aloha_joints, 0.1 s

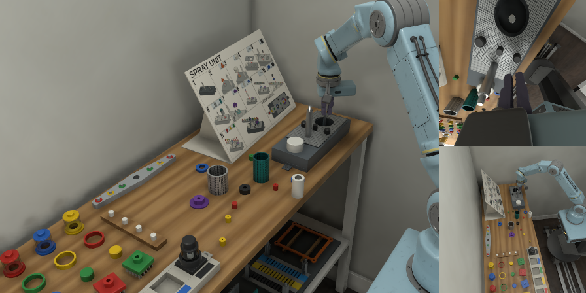R joints 34 39 -3 87 -15 62 -2, 523 -339 129, 1 -1 -100, -79 -61 0, 5. Torso joints 481. Base. Camera -19 835 807, 53 -66 -53, -79 -61 -4
[0.597, 0.688, -0.054, 1.517, -0.256, 1.080, -0.041, 0.07, 0.481, 0.000, 0.000, 0.000]

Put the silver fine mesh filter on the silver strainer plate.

[0.566, 0.634, -0.061, 1.482, -0.290, 1.189, -0.050, 0.63, 0.481, 0.000, 0.000, 0.000]
